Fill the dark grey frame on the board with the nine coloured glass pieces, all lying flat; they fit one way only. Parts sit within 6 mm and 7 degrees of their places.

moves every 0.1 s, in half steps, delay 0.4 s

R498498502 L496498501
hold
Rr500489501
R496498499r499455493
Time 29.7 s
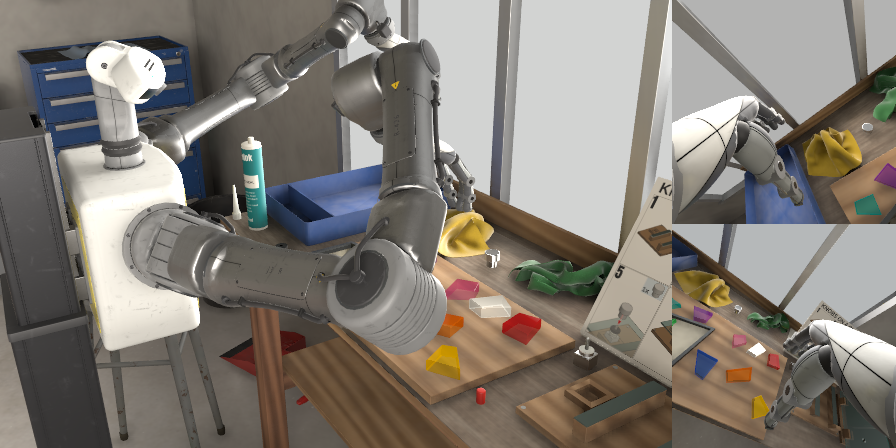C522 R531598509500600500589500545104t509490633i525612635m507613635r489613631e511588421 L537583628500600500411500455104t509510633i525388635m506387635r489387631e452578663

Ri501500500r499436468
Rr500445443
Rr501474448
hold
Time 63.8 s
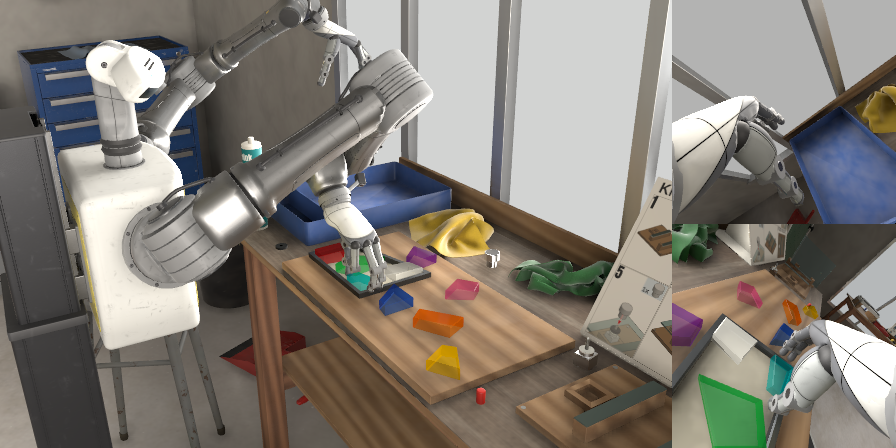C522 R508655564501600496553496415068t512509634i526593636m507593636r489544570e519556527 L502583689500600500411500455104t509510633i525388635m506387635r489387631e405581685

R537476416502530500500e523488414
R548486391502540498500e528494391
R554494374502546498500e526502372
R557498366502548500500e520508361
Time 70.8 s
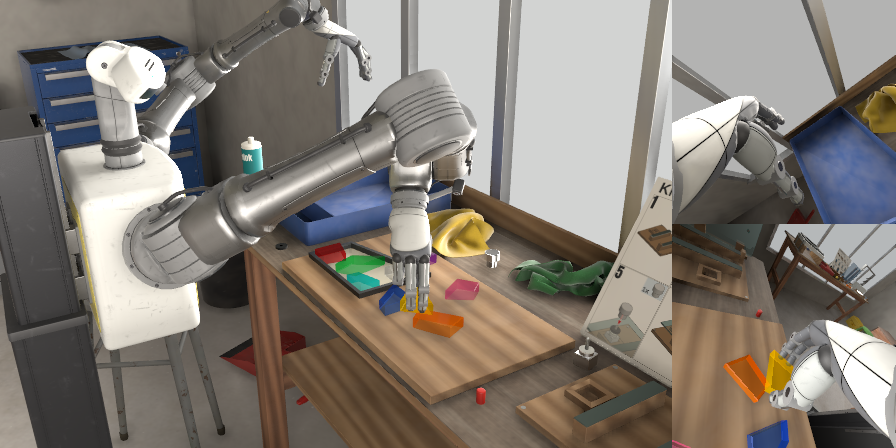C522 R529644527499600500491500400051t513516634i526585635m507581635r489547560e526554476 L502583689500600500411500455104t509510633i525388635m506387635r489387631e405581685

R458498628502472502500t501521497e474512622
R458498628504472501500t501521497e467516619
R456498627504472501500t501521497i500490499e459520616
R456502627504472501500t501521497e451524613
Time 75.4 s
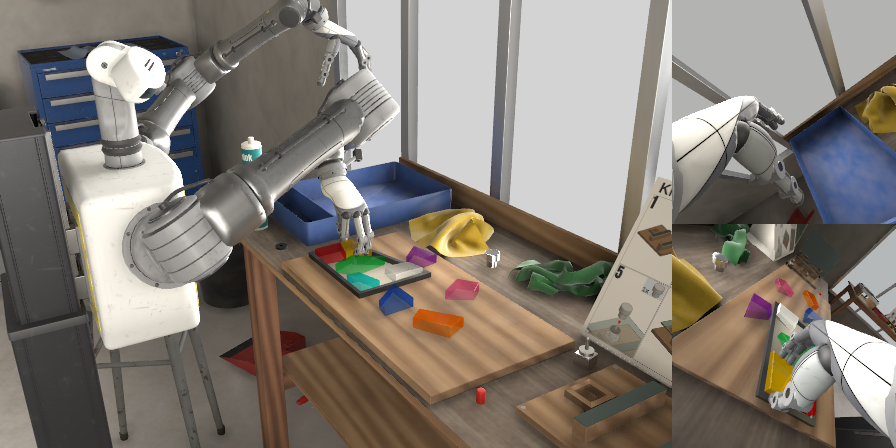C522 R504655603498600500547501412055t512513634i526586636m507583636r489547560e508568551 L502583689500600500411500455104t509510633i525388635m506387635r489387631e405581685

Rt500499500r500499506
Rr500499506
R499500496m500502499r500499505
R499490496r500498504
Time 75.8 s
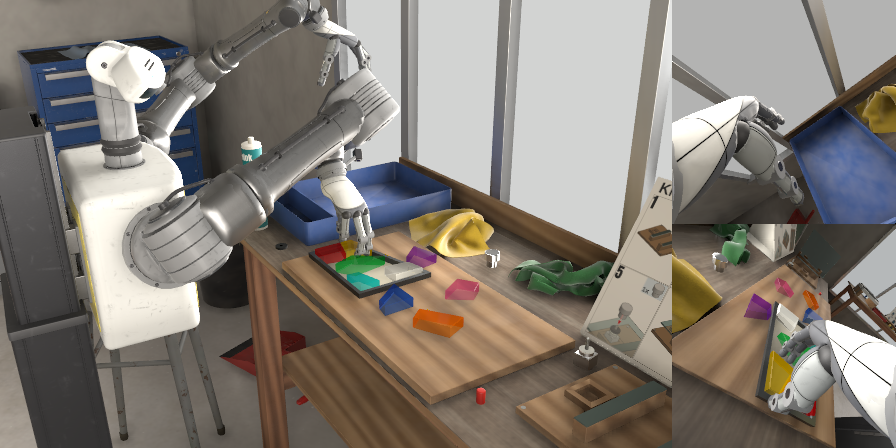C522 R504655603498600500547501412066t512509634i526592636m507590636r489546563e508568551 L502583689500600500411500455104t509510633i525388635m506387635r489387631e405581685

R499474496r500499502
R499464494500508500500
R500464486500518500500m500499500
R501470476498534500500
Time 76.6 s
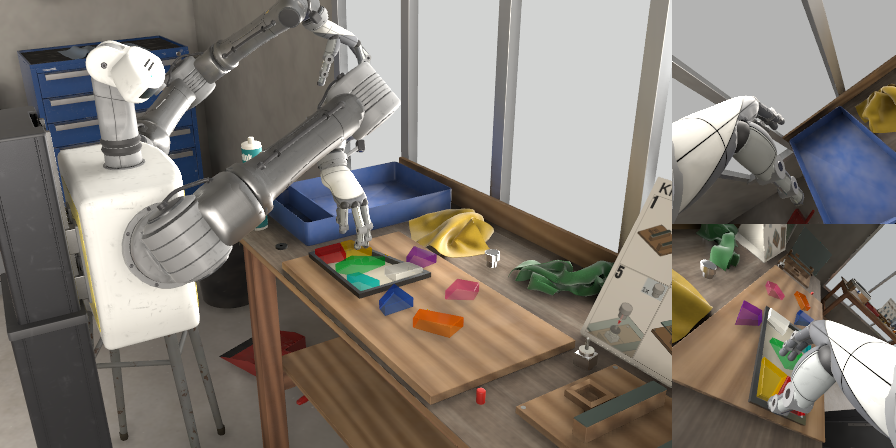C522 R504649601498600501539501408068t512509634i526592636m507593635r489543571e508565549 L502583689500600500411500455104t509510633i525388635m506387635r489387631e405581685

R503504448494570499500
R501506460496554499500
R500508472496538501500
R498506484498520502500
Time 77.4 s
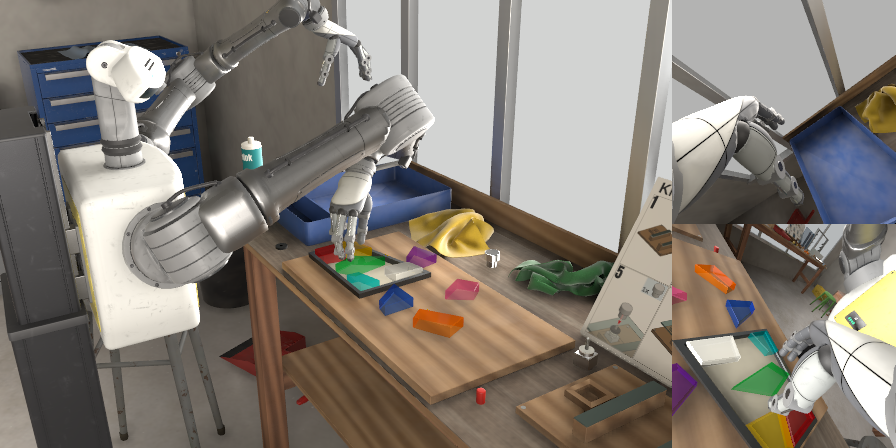C522 R504648584498600496456495410067t512509634i526592636m507593635r489543571e521567534 L502583689500600500411500455104t509510633i525388635m506387635r489387631e405581685

R500514498
R500528498
R500530498
R498524498
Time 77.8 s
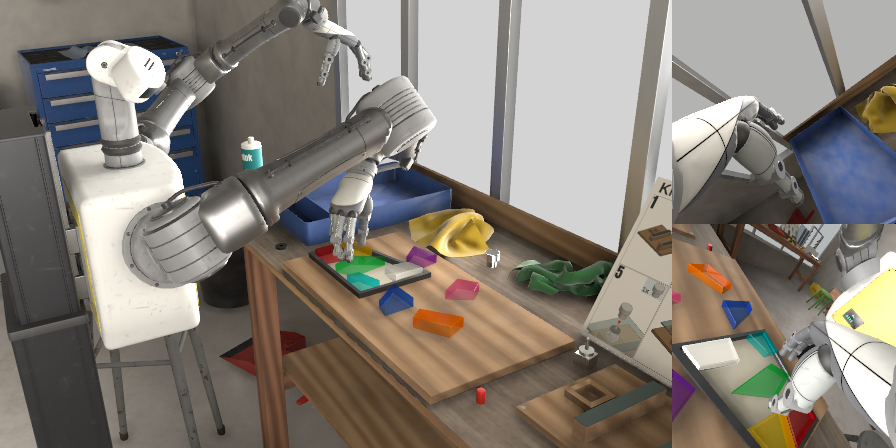C522 R504648583497600496454495411067t512509634i526592636m507593635r489543571e521567533 L502583689500600500411500455104t509510633i525388635m506387635r489387631e405581685

R499518496
R499512496
hold
hold
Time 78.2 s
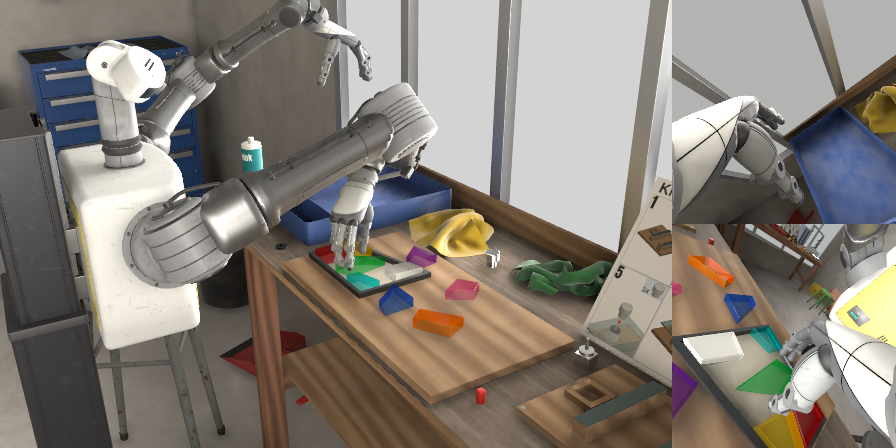C522 R504654583497600496454495411067t512509634i526592636m507593635r489543571e522570534 L502583689500600500411500455104t509510633i525388635m506387635r489387631e405581685

hold
Rt501503500i500498500m500497500
Rt501505500i500496500m500495500
hold
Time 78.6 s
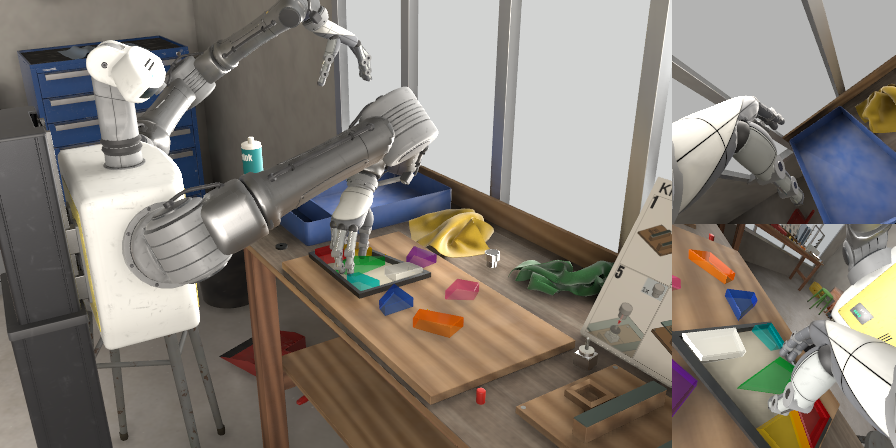C522 R504656583497600496454495411067t512509634i526592636m507593635r489543571e522572534 L502583689500600500411500455104t509510633i525388635m506387635r489387631e405581685

Rt501504500i500496500m500495500
Rt501504500i500495500m500495500
Rt501504500m500495500
Rt501504500i500495500m500495500
Rt500499500i500494500m500501500
Rt500501500i500499500m500499500
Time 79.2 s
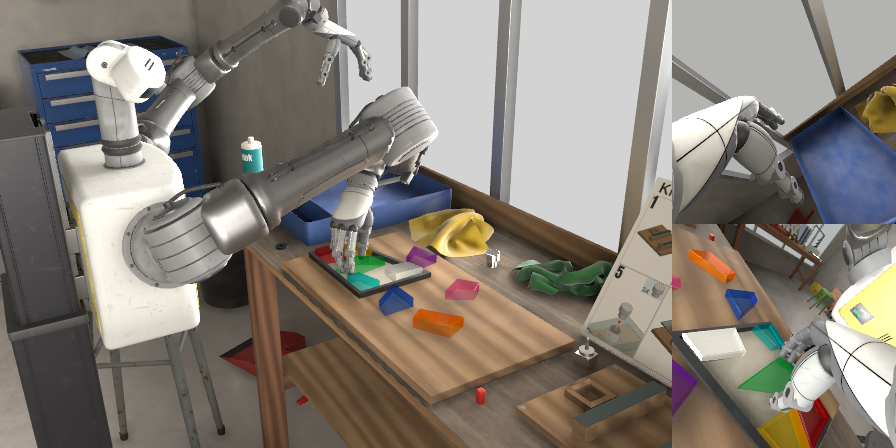C522 R504656583497600496454495411058t513514634i526588636m507588635r489543571e522572534 L502583689500600500411500455104t509510633i525388635m506387635r489387631e405581685

Rt500508499i499497499m500496499r500500499
Rt501518498i499494499m500492499r500500497
Rt502522496i499490498m500490497
Rt501520497m500491498r500500497
Rt501521496i499488498m500489497r500500497
Rt501521496r500500497
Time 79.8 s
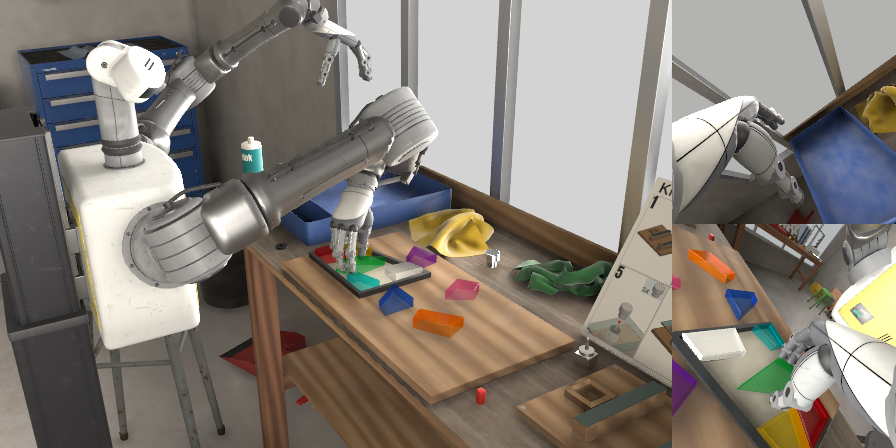C522 R504656583497600496454495411052t513516634i526583636m507584635r489543571e522572534 L502583689500600500411500455104t509510633i525388635m506387635r489387631e405581685

Rt501521496r500500497
Rt501521496i499489498r500501497
R500492498t501521496r500501497
R500484498t501521496r500501497
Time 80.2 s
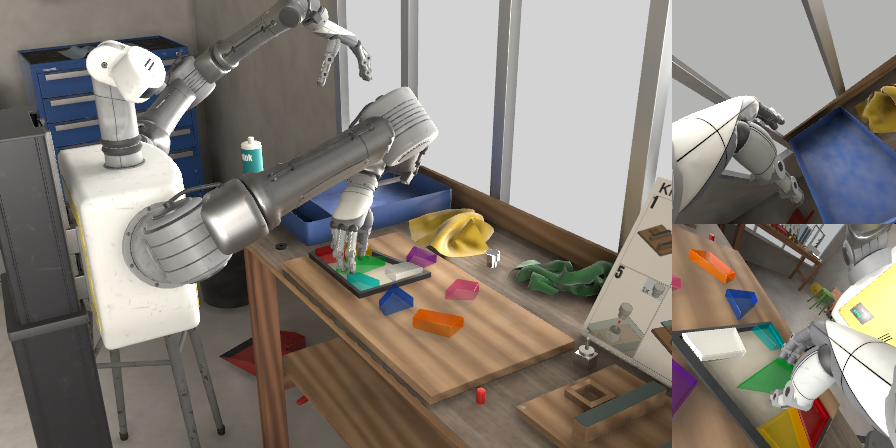C522 R504656583497600496454495411049t513518634i526583635m507583635r489544567e522572534 L502583689500600500411500455104t509510633i525388635m506387635r489387631e405581685

R498472498t501521496
R498462498t501521496m499490498r500501498
R498456498502494500500t501521496e490474501
R500458498502482500500t501521496r500502499
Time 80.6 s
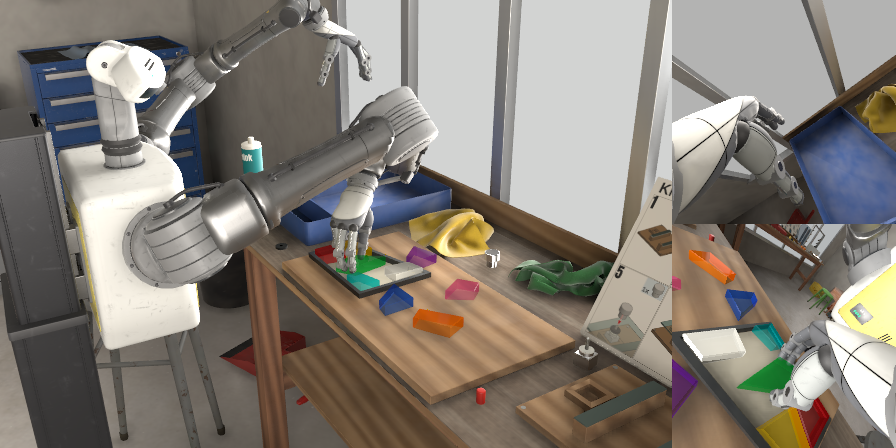C522 R504655583497600496454495411049t513518634i526583635m507583635r489544563e522572534 L502583689500600500411500455104t509510633i525388635m506387635r489387631e405581685

R502466500502464500500t501521496
R503476504502442500500t501521496
R505484507504424501500t501521496
R505492507506412501500t501521496
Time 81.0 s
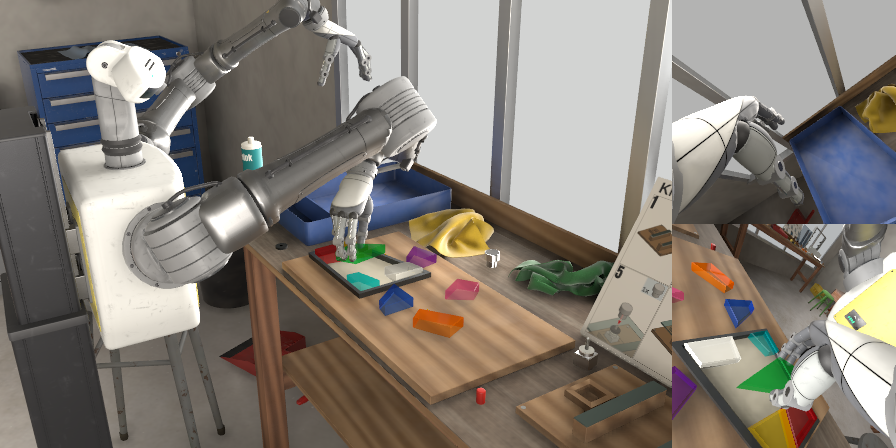C522 R504648583497600497457496410049t513518634i526583635m507583635r489545561e521568533 L502583689500600500411500455104t509510633i525388635m506387635r489387631e405581685

R507496505506406501500t501521496e479470509
R507498505506402499500t501521496
R507496507506402497500t501521496
R507496507506402497500t501521496
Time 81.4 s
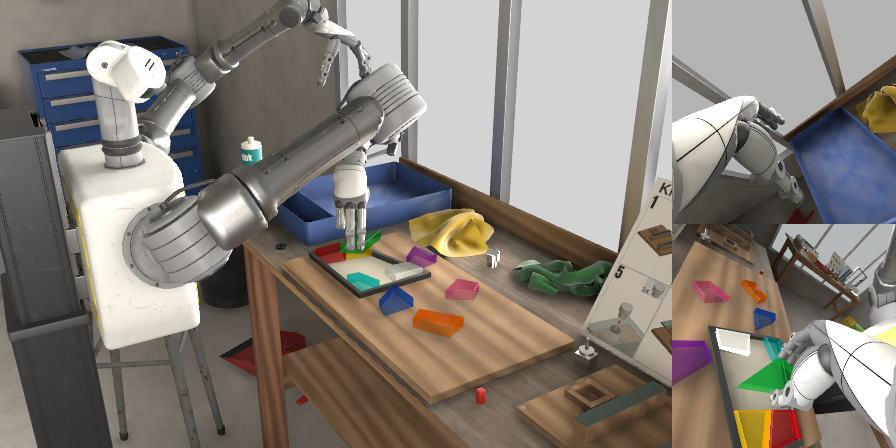C522 R506644585497600498500498400049t513518634i526583635m507583635r489547560e518563536 L502583689500600500411500455104t509510633i525388635m506387635r489387631e405581685

R507496507506402497500t501521496
R507498507504402497500t501521496e505474460
R507498507505402495500t501521496e510476451
R507496507507402495500t501521496e520484438
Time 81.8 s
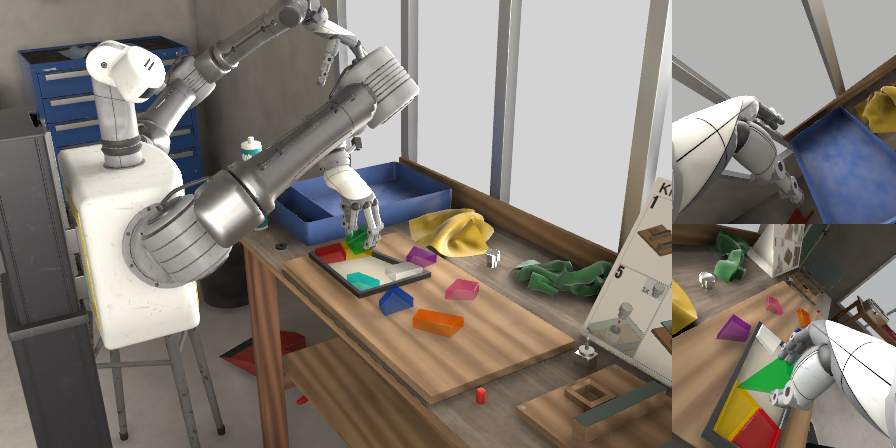C522 R507644587498600501565502424049t513518634i526583635m507583635r489547560e515556535 L502583689500600500411500455104t509510633i525388635m506387635r489387631e405581685

R507498507506402497500t501521496e529494427
R507502505507404495500t501521496e532504419
R505506505507410495500t501521496e532514421
R503510504507420495500t501521496
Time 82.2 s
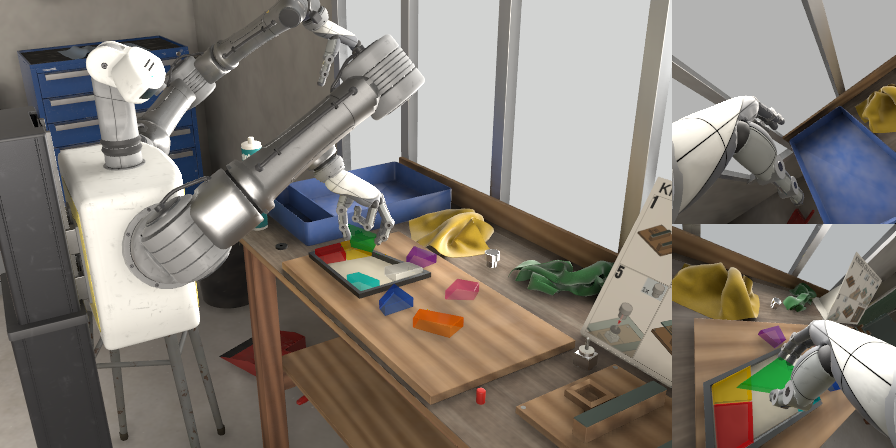C522 R509644589499600503599501484049t513518634i526583635m507583635r489547560e516550526 L502583689500600500411500455104t509510633i525388635m506387635r489387631e405581685

R504512502504438497500t500521496
R502516500504460499500t500521496
R500514500502478500500t500521496
Rt500521496i499490499
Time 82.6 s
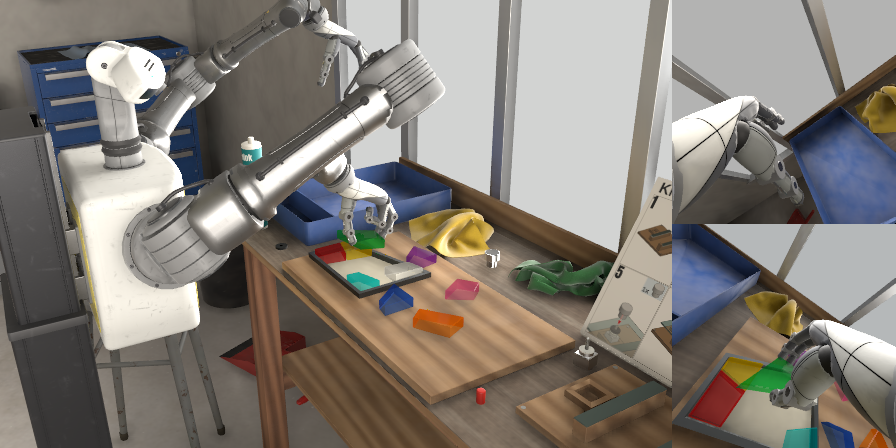C522 R511645591500600505587498548049t513518634i526583635m507583635r489547560e522550511 L502583689500600500411500455104t509510633i525388635m506387635r489387631e405581685

R500500498502498500500t500521496
Rt500521496
Rt500521496
R500500498t500521496i499489498
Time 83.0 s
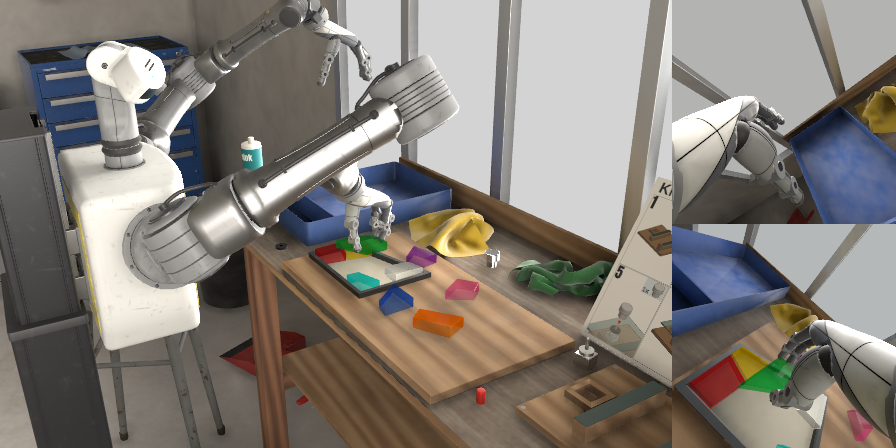C522 R511648592500600506572496570049t513518634i526583635m507583635r489547560e526554503 L502583689500600500411500455104t509510633i525388635m506387635r489387631e405581685

R498504498t500521496
R499508496t500521496
R499508496t500521496
R500508498t500521496
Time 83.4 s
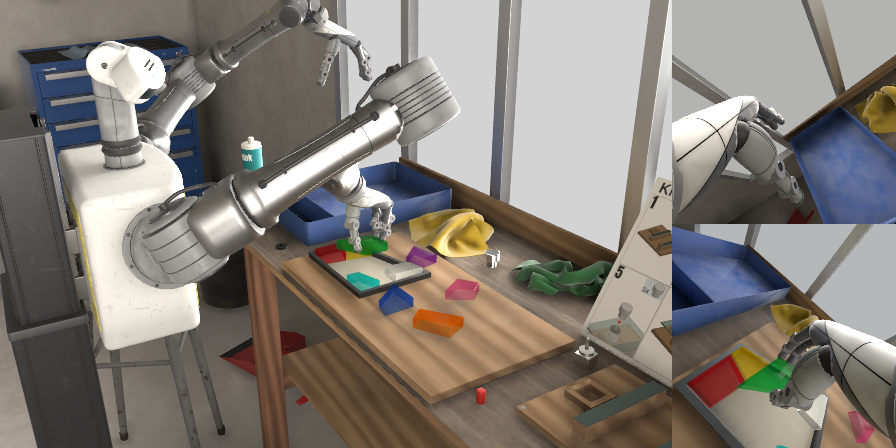C522 R511649592500600507572495570049t513518634i526583636m507583635r489547560e526554503 L502583689500600500411500455104t509510633i525388635m506387635r489387631e405581685

R498508498t500521496
R498508498t500521496
R499508496t500521496
R501510496t500521496
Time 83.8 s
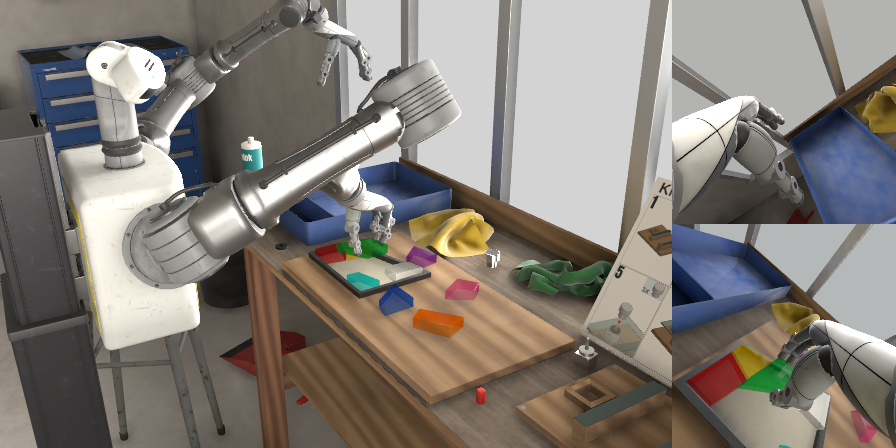C522 R511651591499600507572495570049t513518634i526583635m507583635r489547560e527555503 L502583689500600500411500455104t509510633i525388635m506387635r489387631e405581685

R498510498t500521496
R498508498t500521496
R498508498t500521496
R498506498t500521496
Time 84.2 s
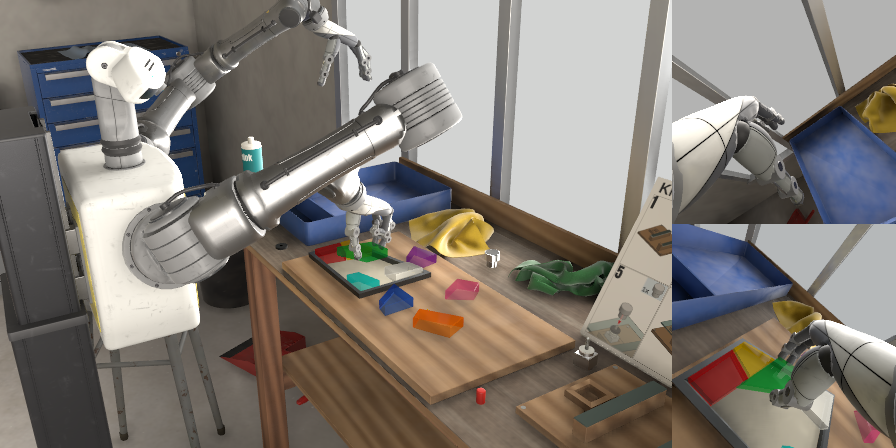C522 R511653591499600507572495570049t513518634i526583635m507583635r489547560e527557504 L502583689500600500411500455104t509510633i525388635m506387635r489387631e405581685

Rt499521496
Rt499521496
Rt499521496
Rt499521496
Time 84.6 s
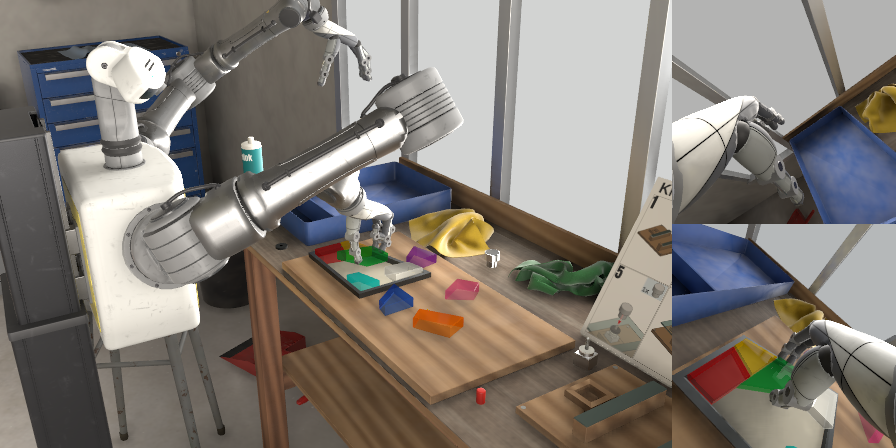C522 R511655592499600507572495570049t513518634i526583635m507583635r489547560e528558505 L502583689500600500411500455104t509510633i525388635m506387635r489387631e405581685

Rt499511499i500495500m500495499
Rt500501500i500499500m500499500
Rt500499500i500501500m500501500
hold
R500500498t500500499i500501500m500502500
Ri500501500
Rt499496500i500505500m500506500
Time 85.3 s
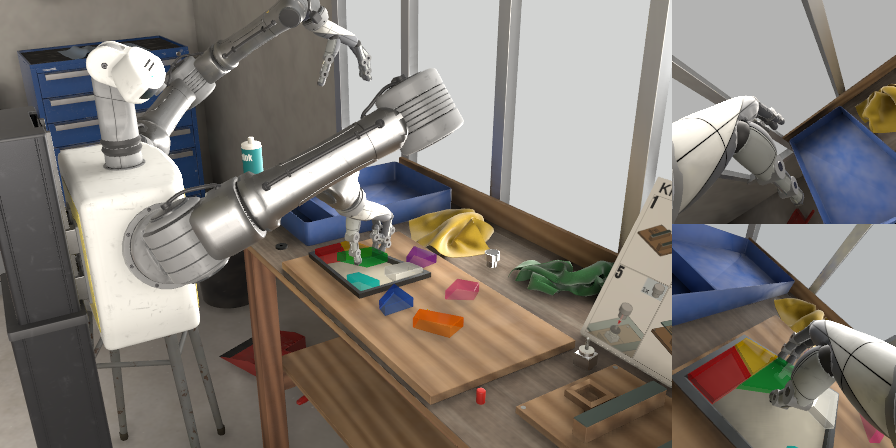C522 R511655592500600507572495570050t513517634i526583636m507583635r489547560e528559505 L502583689500600500411500455104t509510633i525388635m506387635r489387631e405581685

Rt499493500i500509500m500511500r500498505
Rt499493500m500512500
Rt499497500r500499506
Rm500501500r500499506
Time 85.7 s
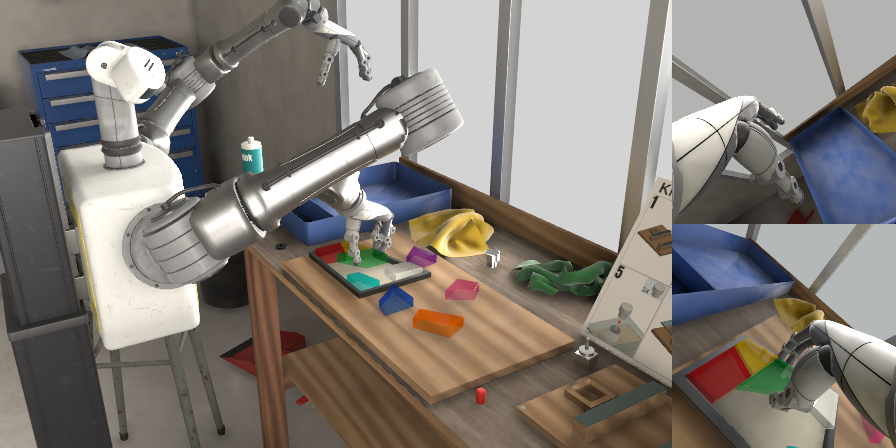C522 R511655592500600507572495570053t513515633i526584636m507584635r489547560e528559505 L502583689500600500411500455104t509510633i525388635m506387635r489387631e405581685

Rm500497500r500499505
R498488498r500499504
R498472498e493480493
R502462486e488472482
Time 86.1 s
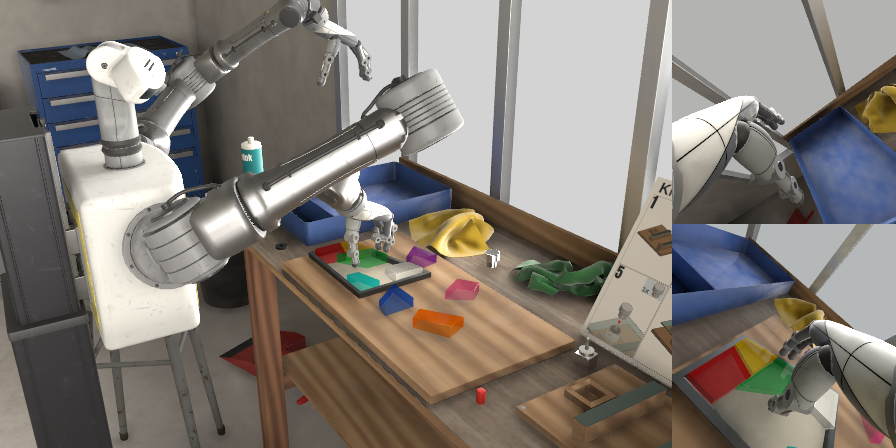C522 R511656592499600507572495570070t512508634i526593636m507596635r489545566e528559505 L502583689500600500411500455104t509510633i525388635m506387635r489387631e405581685

R506460469498502500500e493472463
R510466439498506502500e496478439
R518474409496510501500e497482415
R523486382494514501500e495488393
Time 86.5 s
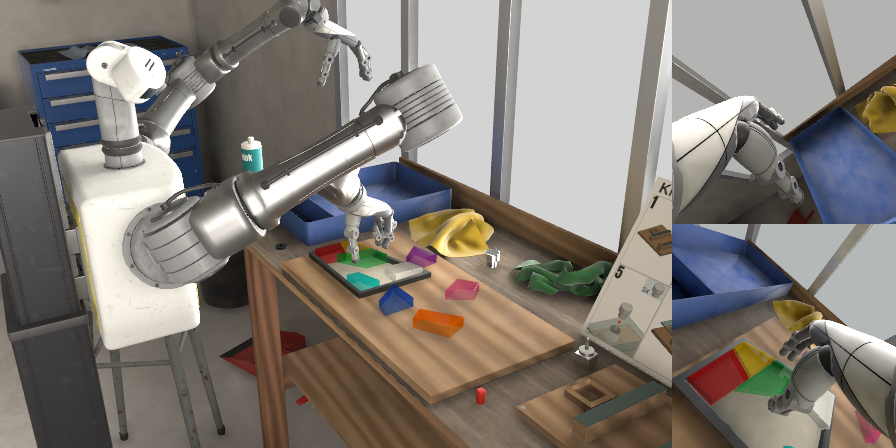C522 R511652591500600507572495570068t512509634i526593636m507593635r489544571e527557505 L502583689500600500411500455104t509510633i525388635m506387635r489387631e405581685

R528496362494516501500e490496376
R528504362494516501500e486504373
R524508378492514501500e482510387
R518510408494510501500e483512415
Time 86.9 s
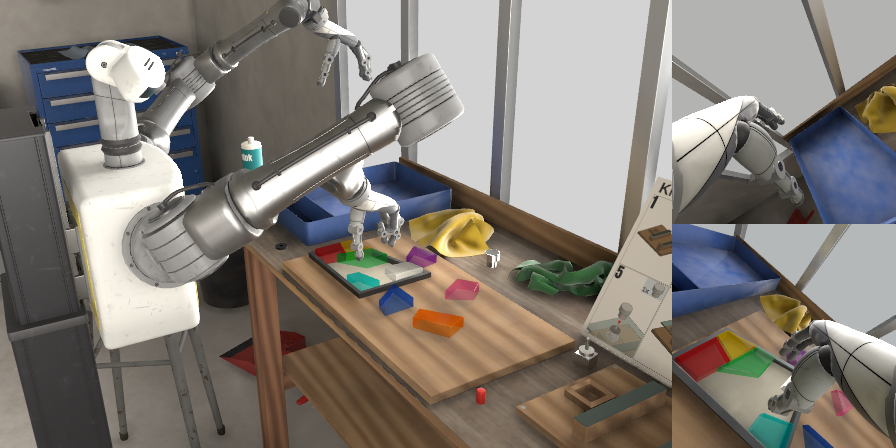C522 R514646577499600505575497566068t512509634i526593636m507593635r489544571e526551492 L502583689500600500411500455104t509510633i525388635m506387635r489387631e405581685

R512512439496506501500
R506510467496504501500
R502506486
R499500496
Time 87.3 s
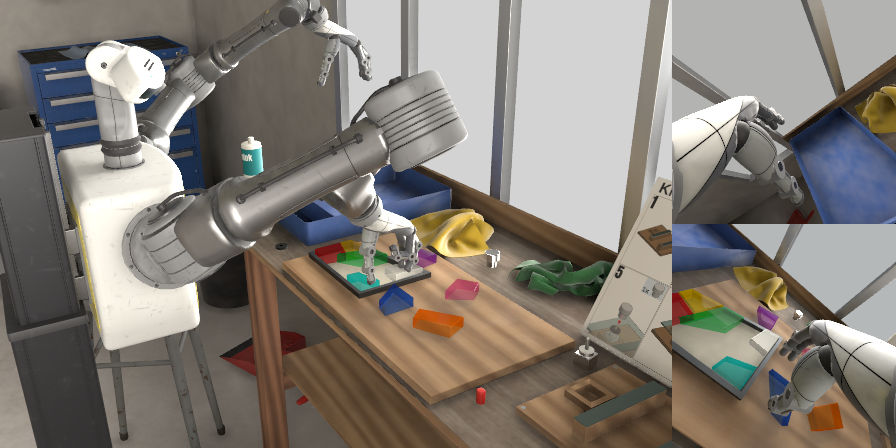C522 R520647551499600502582500558068t512509634i526593636m507593635r489544571e523552466 L502583689500600500411500455104t509510633i525388635m506387635r489387631e405581685

hold
R498498498
R498506498t500497500i500503500m500503500
R498520498
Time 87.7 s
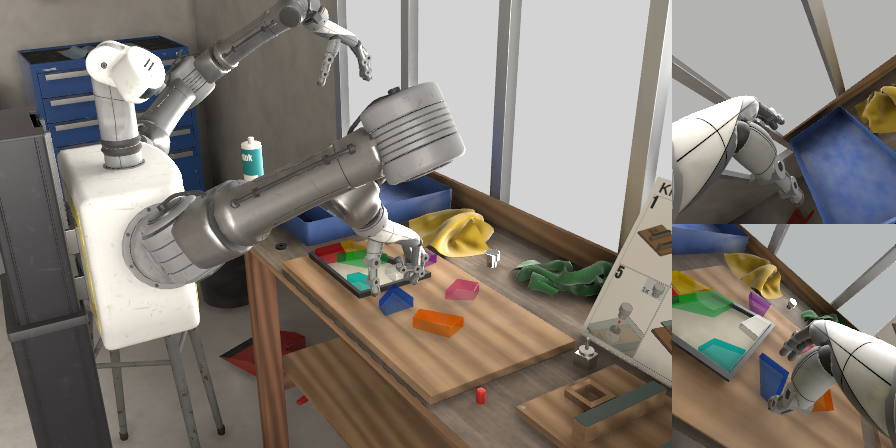C522 R521649545498600500583501556068t512509634i526593636m507593635r489544571e521553458 L502583689500600500411500455104t509510633i525388635m506387635r489387631e405581685

R498528498
R498528498
R498520498
R498514498
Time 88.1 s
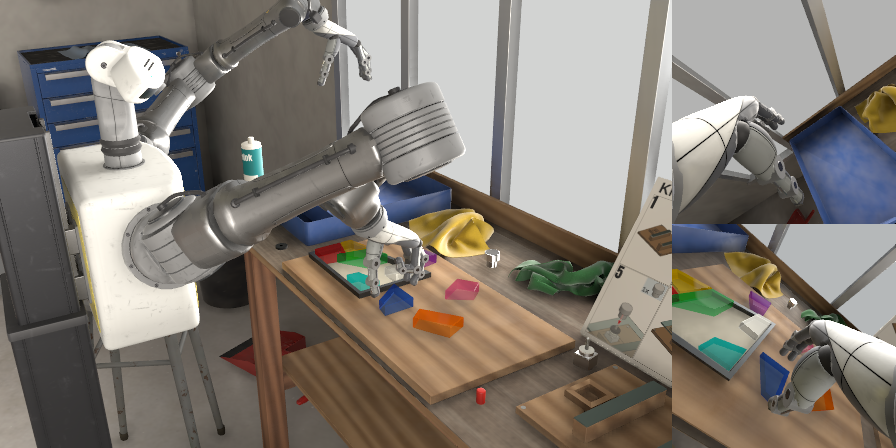C522 R521650545498600500583502556071t512507634i526594636m507594635r489544571e521553458 L502583689500600500411500455104t509510633i525388635m506387635r489387631e405581685

hold
R500502498
hold
hold
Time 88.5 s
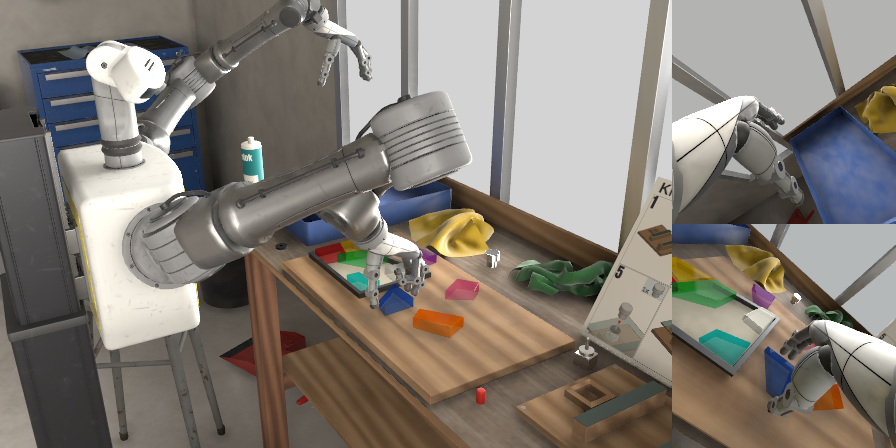C522 R521655545498600500583502556074t511506634i526596636m507596635r489544571e524556461 L502583689500600500411500455104t509510633i525388635m506387635r489387631e405581685

hold
Rt501504500i500498500m500496500
Rt501505500i500496500m500495500
Rt501505500m500495500
Rt501505500i500496500m500495500
Rt501505500i500496500m500495500
Ri500496500m500495500
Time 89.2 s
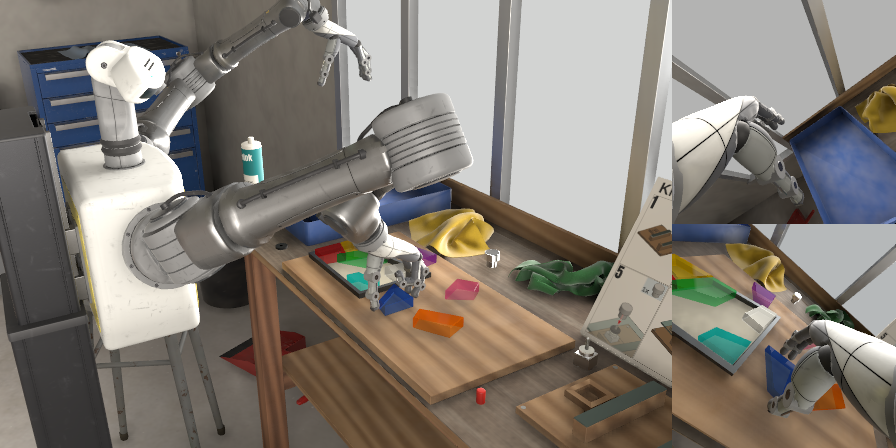C522 R521656545498600500583502556073t511506634i526596636m507595635r489544571e524557461 L502583689500600500411500455104t509510633i525388635m506387635r489387631e405581685

Rt500499500i500496500m500495500
Rt500501500i500500499m500499500
Rt500509500i500497500m500497500r500500499
Rt501518499i499494500m500495499r500500497
